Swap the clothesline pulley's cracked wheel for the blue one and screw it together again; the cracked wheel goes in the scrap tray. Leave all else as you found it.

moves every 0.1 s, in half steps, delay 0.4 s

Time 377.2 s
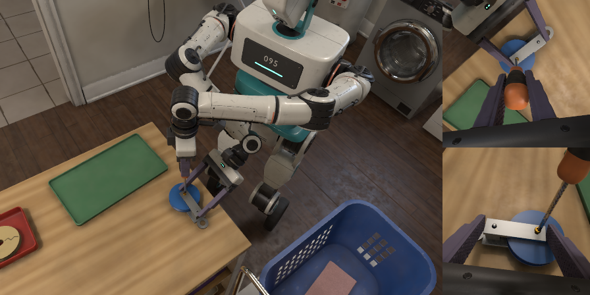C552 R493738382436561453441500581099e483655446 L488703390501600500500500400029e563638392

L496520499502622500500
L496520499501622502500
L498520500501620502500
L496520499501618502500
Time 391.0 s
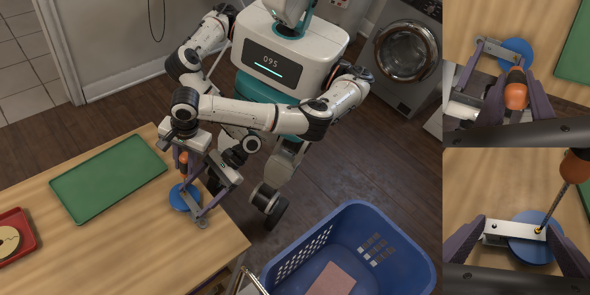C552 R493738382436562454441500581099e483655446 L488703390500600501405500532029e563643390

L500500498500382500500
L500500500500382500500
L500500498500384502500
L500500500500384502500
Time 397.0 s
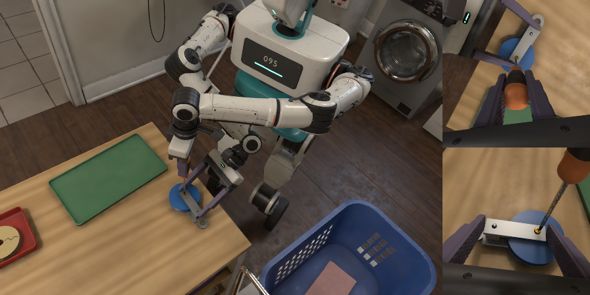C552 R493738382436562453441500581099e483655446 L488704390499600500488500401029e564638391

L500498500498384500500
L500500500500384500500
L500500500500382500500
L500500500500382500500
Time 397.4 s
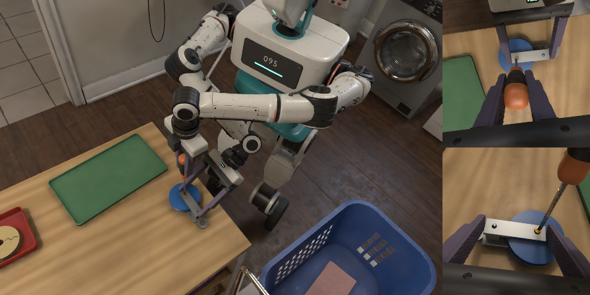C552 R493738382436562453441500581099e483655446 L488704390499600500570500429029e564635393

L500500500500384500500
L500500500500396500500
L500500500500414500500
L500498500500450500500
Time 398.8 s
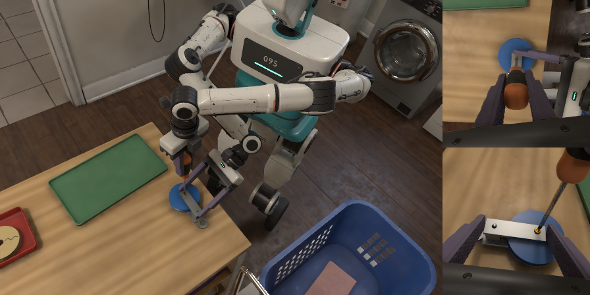C552 R493738382436562453441500581099e483655446 L488704390501600499567500575029e562630397

L499516498500606498500e502514490
L500516498502616500500e503514486
L500516500500618500500
L500516500500620500500
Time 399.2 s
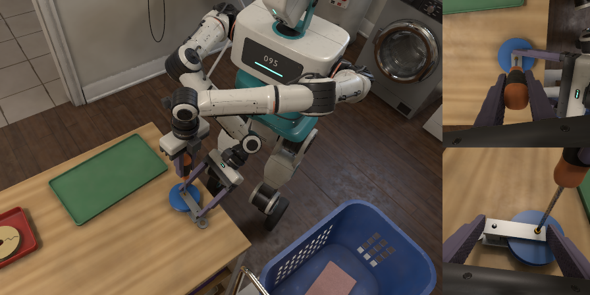C552 R493738382436561453441500581099e483655446 L488705390501600499576501565029e562631396

L498516500500620498500
L498516500502618499500
L500516500500620500500
L500516500500620500500
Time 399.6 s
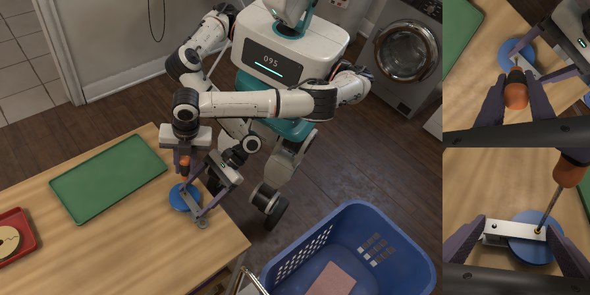C552 R493738382436561453441500581099e483655446 L488705390500600498599500488029e563633394

L498516500502620500500
L498516500502620499500
L500516500502618500500
L500516500500618500500
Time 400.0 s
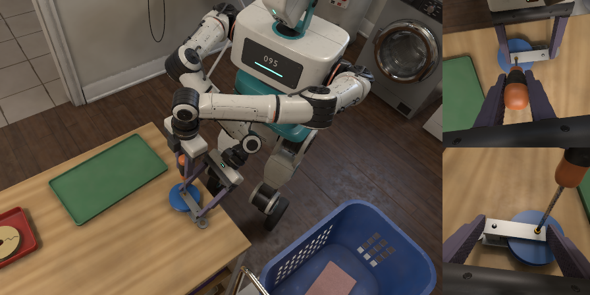C552 R493738382436561453441500581099e483655446 L488705390499600499552500415029e564636392

L500516500500620500500e497512495
L498516500502620500500
L500516500502620500500
L500516502500620500500
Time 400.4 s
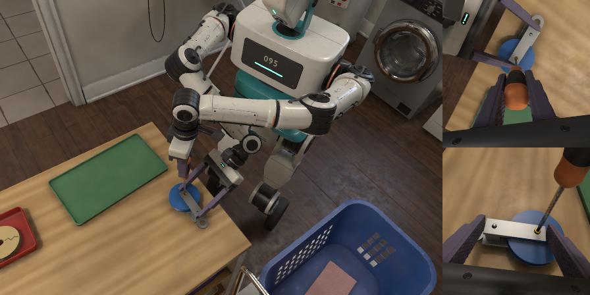C552 R493738382436561453441500581099e483655446 L488705390499600500466500406029e564640391

L500516502500620500500
L498516500500618498500
L498516500502614499500
L500516500502600500500
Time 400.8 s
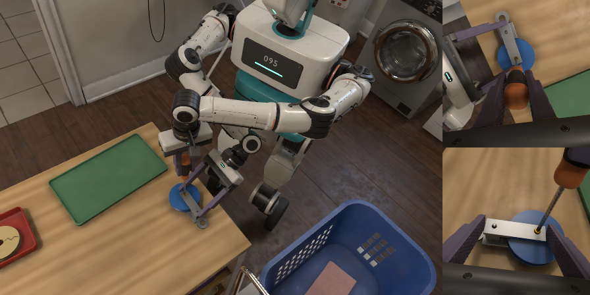C552 R493738382436562453441500581099e483655446 L488705390499600501405500467029e564642390

L500516500500562500500
L500516500500524500500
hold
hold
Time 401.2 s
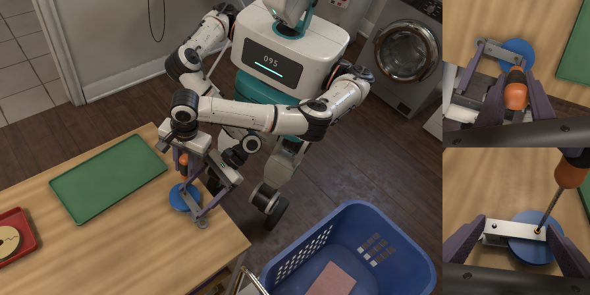C552 R493738382436562453441500581099e483655446 L488705390501600501414500551029e563644390

L498504500500492500500
L498494500500478500500
L500490500502450500500
L500492500502424500500
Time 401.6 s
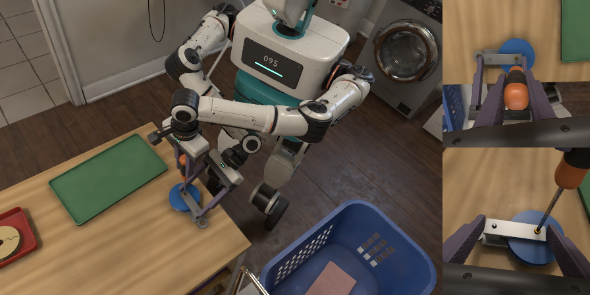C552 R493738382436561453441500581099e483655446 L488705390501600500430500572029e563645390

L500498500500404500500e501486502
L498500500500390500500
L498500501500384500500
L500500500500386500500
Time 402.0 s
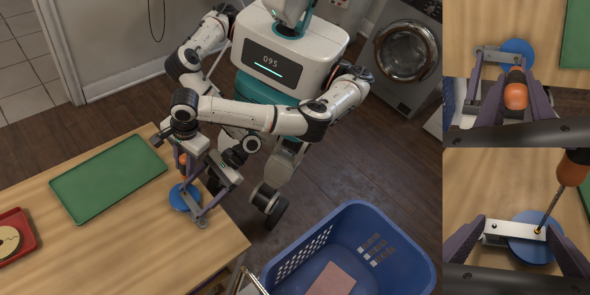C552 R493738382436562453441500581099e483655446 L488704390501600501417500556029e563644390

L500500500500398500500
L500500498500414502500
L500500498500450502500
L500500500500484500500
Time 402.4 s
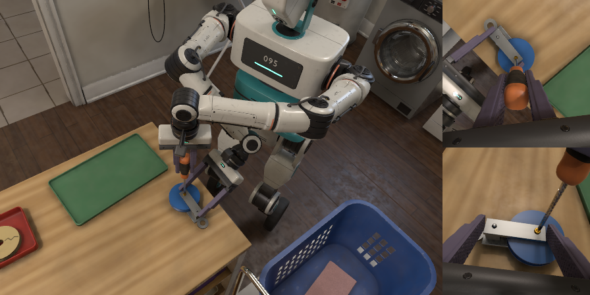C552 R493738382436562453441500581099e483655446 L488704390500600501402500480029e563642390

hold
hold
L500502500
L502506499
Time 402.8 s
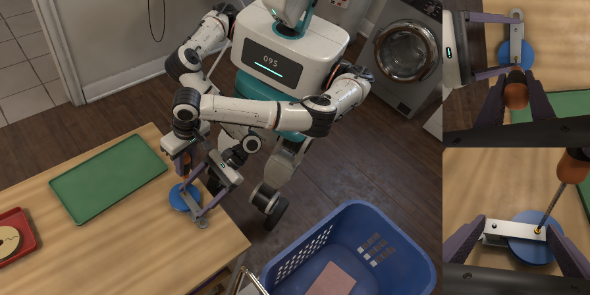C552 R493738382436562453441500581099e483655446 L488704390499600501431500427029e564640390

L502514499
L500518500500506500500
L500514500500540498500
L500516500500580498500
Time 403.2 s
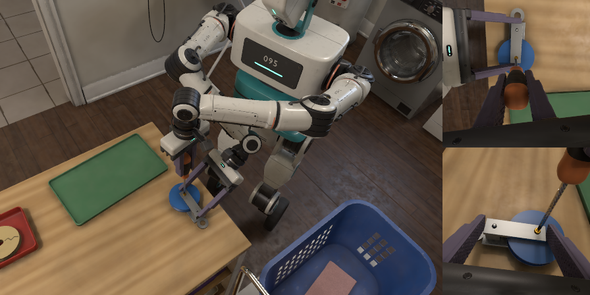C552 R493738382436562453441500581099e483655446 L488704390499600501432500427029e564640390

L500516500500598498500
L500516500500594500500
L500516500500562500500
L499500498500496500500
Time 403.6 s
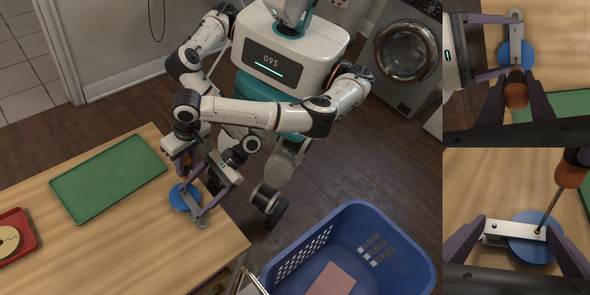C552 R493738382436562453441500581099e483655446 L488705390499600500424500435029e564641390

hold
hold
L500500500
hold
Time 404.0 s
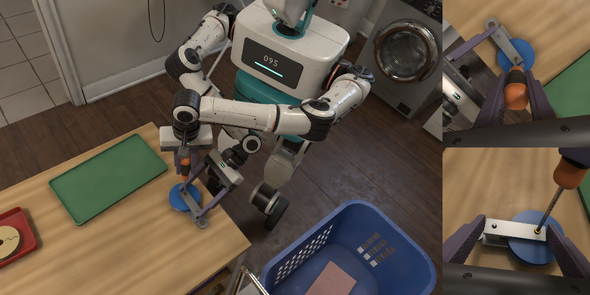C552 R493738382436562453441500581099e483655446 L489705390499600501401499489029e564643389

R498502500500500500517
hold
hold
hold
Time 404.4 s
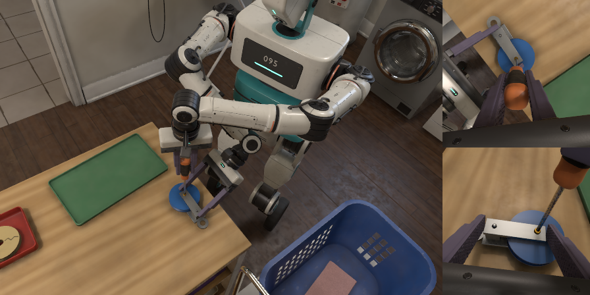C552 R493738382436562453441500581099e483655446 L488705390500600501402500480029e564643390

hold
R505494503
R511486507 L500496500500498500500
R519472513 L500478500
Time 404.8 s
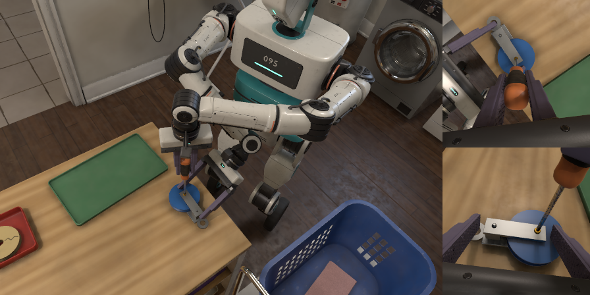C552 R493739382436562453441500581116e483655446 L488705390499600501402500480029e564643389

R528458521502500500460 L500454500500498500500
R528450528509490498460 L502438500
R517446529520478495460 L502432499501502502500
R503448530529466493460 L509442498504510509500
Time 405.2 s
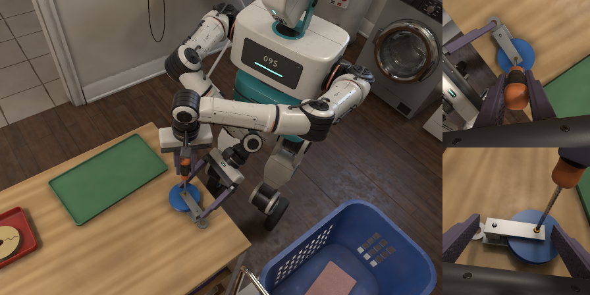C552 R494737383436562453441500581116e483654446 L488705390500600501402500479029e564643390

R494448532535454490469 L522462495509518515500
R492446531536446489500 L531478491513524522500
R492444531532442488500 L537488491516528527500
R490442531528438488500e426466597 L537494493515530529500
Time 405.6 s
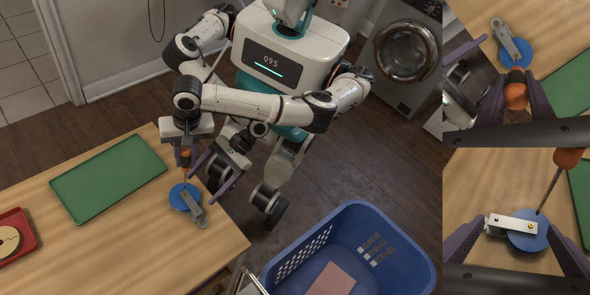C552 R499727388441566453434495575091e480646449 L489692389499600501402499479029e564637392

R488440530523438489500 L530494495515532529500
R487438528518436488500 L522492503513532530500
R483436525514434487500 L514492512510530534500
R478432521509434488500 L504492517508528535500
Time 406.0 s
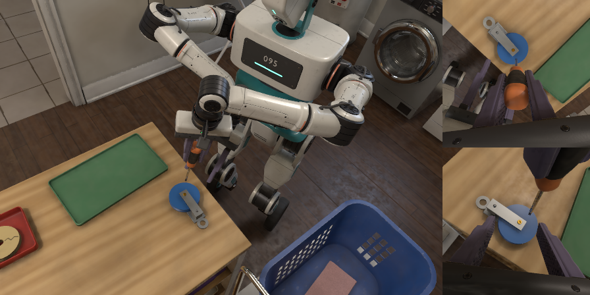C552 R498715395466582453410486542059e462634466 L495686388483598511401484496029e579638381

R477430519503434486500 L495490521508528535500
R473428516498434485500 L489490528506528534500
R470426513493434486500 L484492531503526536500
R470426511487438486500 L484490529503522536500e531536493
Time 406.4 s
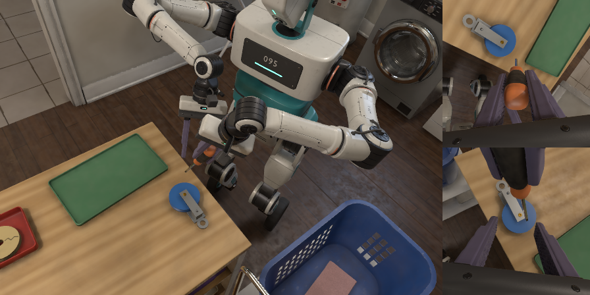C552 R495701401496590456401492493060e448633487 L500685389464590525410460516029e596646373

R472428512483440485500 L487490528504520532500
R477442509485452488500 L488492522502514525500
R484462506490470491500 L493498513500508516500
R493480502495484497500 L497498505500504508500
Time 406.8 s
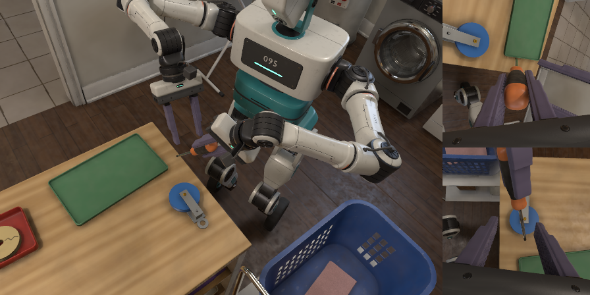C552 R489684405527588460416501446060e441640499 L498683394448577537429437531029e604656371

hold
hold
hold
hold
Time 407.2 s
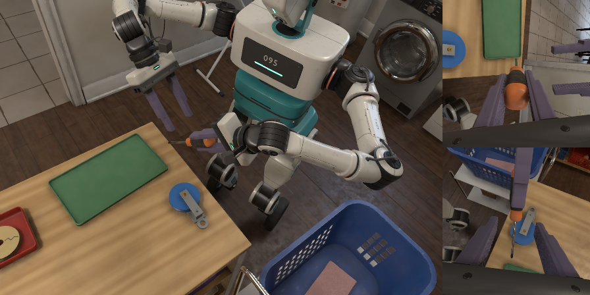C552 R484672407548580465440501420060e439644500 L495681399438565544447424538029e608662370

hold
L502500500
hold
hold
R507512496498500500490
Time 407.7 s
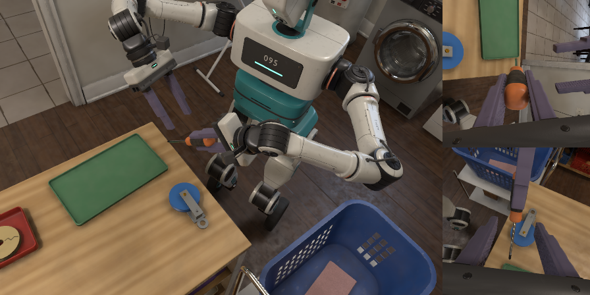C552 R484671407549580465442500419060e440644500 L495681399438565545448424538029e608662370

R515526491
R522540487
R530548481498498500500
R530548479
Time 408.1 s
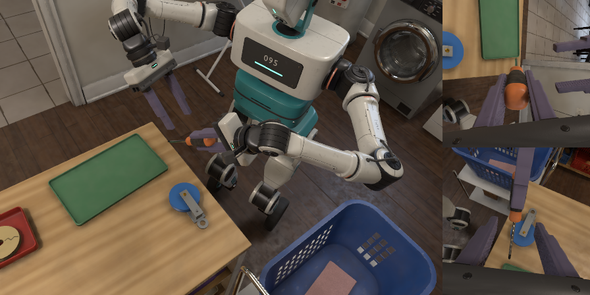C552 R484671407549580465442500419060e440644500 L495681399438565545448424538029e608662370

R528544480
R518532486
R512518493e503496495
R505506497e502494499
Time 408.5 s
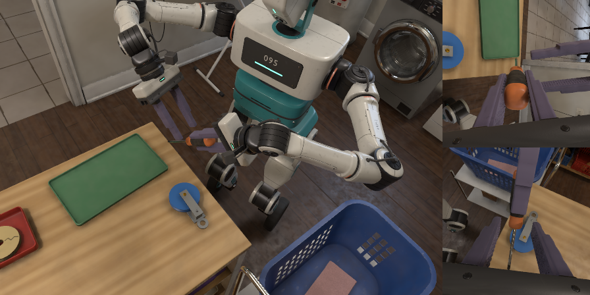C552 R489680404550579464443499418050e439647498 L495681399438565545448424538029e608662370

hold
R500500500 L500498502
R500502500500500500460
R500500500500500500460
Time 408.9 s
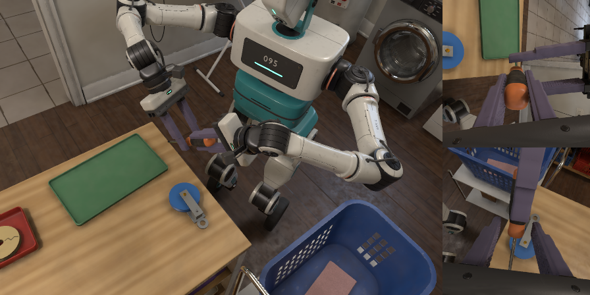C552 R493686401550579464443499418050e440649496 L495681399438565545448424538029e608662370

R500500500500500500460
R500500500500500500460
hold
hold
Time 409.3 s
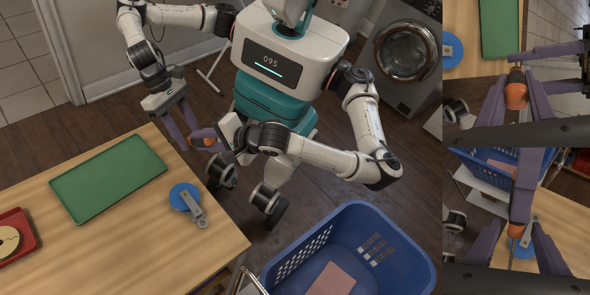C552 R493686401550579464443499418049e440649496 L495681399438565545448424538029e608662370

hold
hold
L500500500500502500527
hold
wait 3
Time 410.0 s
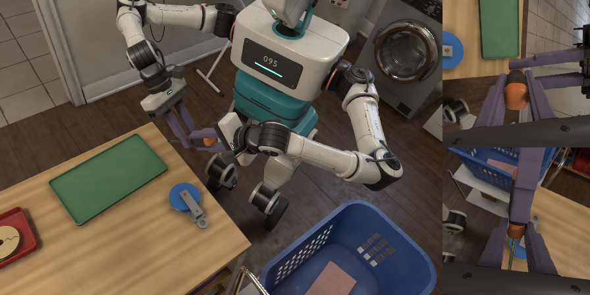C552 R493686401550579464443499418026e440649496 L495681399438565545448424538029e608662370

hold
hold
hold
L505494495
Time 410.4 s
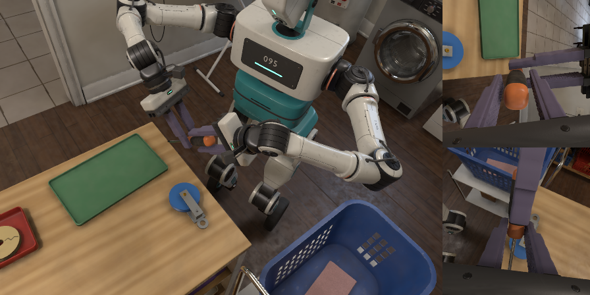C552 R493686401549579464443499418026e440649496 L495681399438565545448424538054e608662370

L515484489
L531468477
L551448463
R480510505498492508500 L569442449
R445528515495478521500 L579450440e555482504
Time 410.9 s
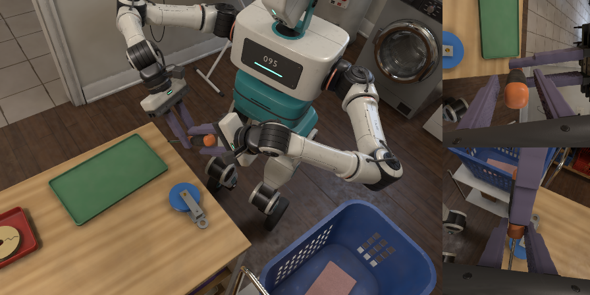C552 R493686401550579464443499418026e440649496 L496680399439565545448424538056e608662370

R414544523494464532500 L587466435e560488507
R396554529494454538500e496510507 L591480434e562498509
R389558530494450538500e497508505 L580490444e550502507
R387558531496448538500e497506503 L555494460
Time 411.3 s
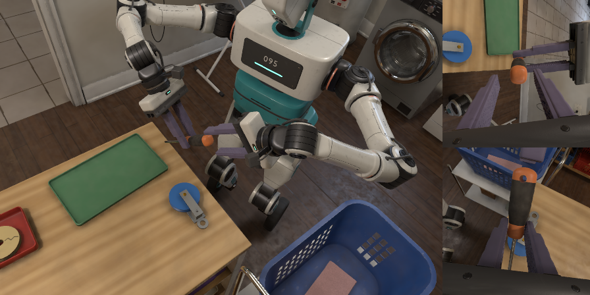C552 R490688402548581465447495415026e440649496 L508670390438565545448424538056e615659370

R384560532500448539500 L530500479500500498500
R385556531501446535500 L511500490
R387558531504444534500
R387558531506444533500
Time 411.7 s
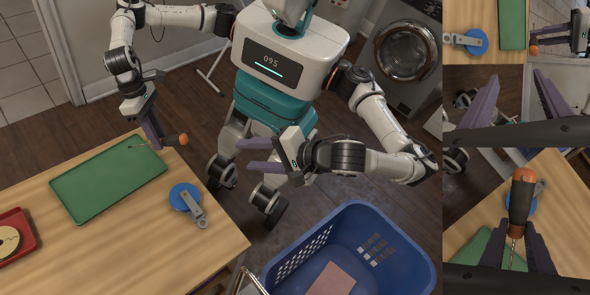C552 R467700408535591476483481403026e439652498 L527665377438564545448423538056e628658372

R389554530509444531500
R394552529510446527500
R412542523509454523500
R438528515508468517500
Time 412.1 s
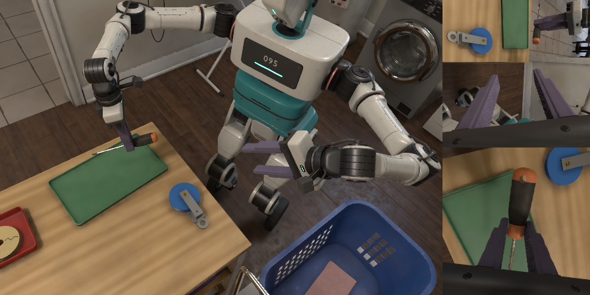C552 R442713415518598488528483406026e438655497 L529665375438565545448424538056e630658372

R465514508504482509500
R487504503501494504500
hold
hold
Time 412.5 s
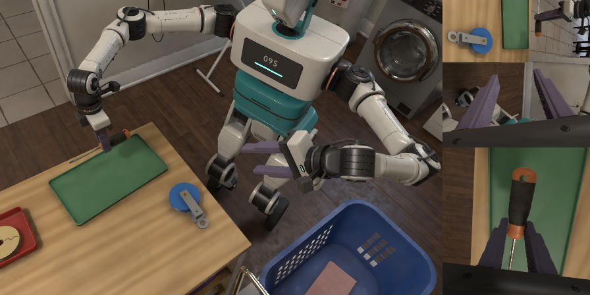C552 R421723420503600498563497422026e439657494 L529665375438565545448424538056e630658372

R500500498
R500506498
R502518499
R502536500
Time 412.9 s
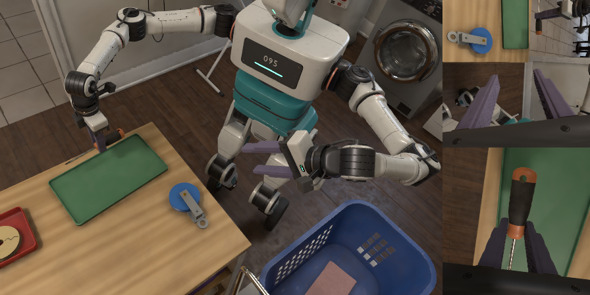C552 R418724421500600500566500425026e439658493 L529665375438565545448424538056e630658372

R502556500
R500566500
R500566500e500520492
R500552500e501516496
